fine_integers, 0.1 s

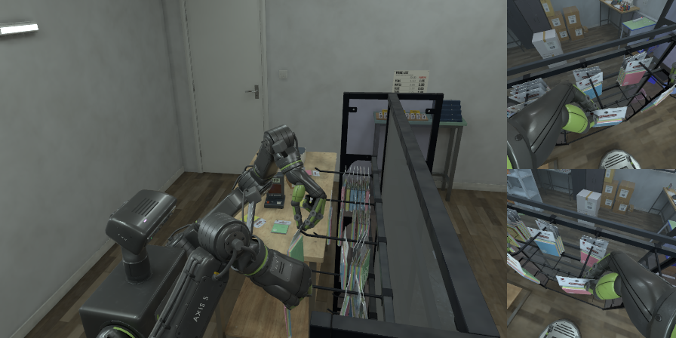R 442 -134 575, -11 47 -87, 99 -1 -13, 0, tips 15 41 124, 25 51 125, 7 55 125, -10 43 56, -22 42 51. L 444 93 578, -13 -47 -87, -99 1 14, 0, tips 14 -39 124, 24 -50 125, 7 -51 126, -10 -43 56, -22 -42 51. Base. Camera 539 -719 1091, -23 88 -40, 97 24 -4
44215,-13445,57507,-19389,-18567,-3552,0,1544,4129,12425,2456,5108,12525,680,5495,12545,-1025,4268,5622,-2189,4167,5133,44369,9266,57757,19169,-18662,3313,0,1448,-3894,12350,2353,-5001,12534,685,-5146,12576,-1010,-4303,5588,-2203,-4207,5078,0,0,0

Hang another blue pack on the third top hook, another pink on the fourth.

45087,-13586,56912,-19402,-18552,-3565,19,1825,5363,11993,2257,4494,12280,616,4944,12290,-1058,4217,5564,-2149,4166,5138,45223,9397,57121,19185,-18653,3319,0,1514,-5009,11949,2252,-4642,12371,580,-4605,12260,-1041,-4242,5613,-2149,-4165,5108,2,-9,0
